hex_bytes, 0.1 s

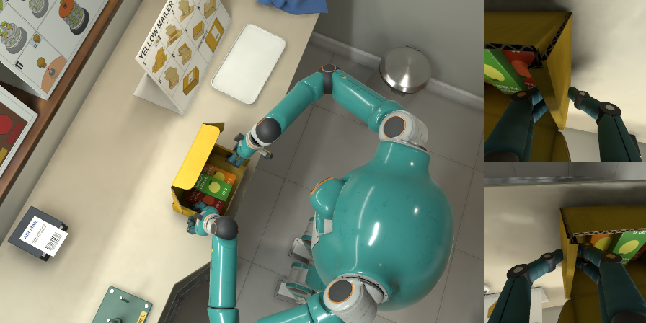R 102 1523 561, -36 93 1, -34 -12 -93, 3, tips 0 -9 141, 12 11 144, -12 11 143. L -20 1531 360, -38 86 35, -46 16 -87, 4, tips 0 10 144, 12 -10 146, -12 -11 145. Base. Camera 2390, 8 94 33, 100 -9 0

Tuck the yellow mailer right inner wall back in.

800800800800800800FFF800800800800800800800800800800800800800800800FFF800800800800800800800800800800800800
